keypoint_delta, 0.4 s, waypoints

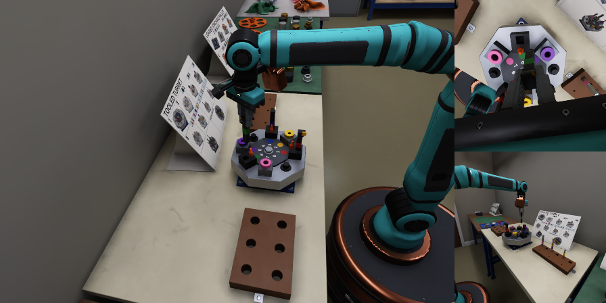R 18 524 677, 0 100 1, -67 -1 74, 17. Camera 1573, -5 69 72, 100 7 0

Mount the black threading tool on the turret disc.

R494537470491499503511500494
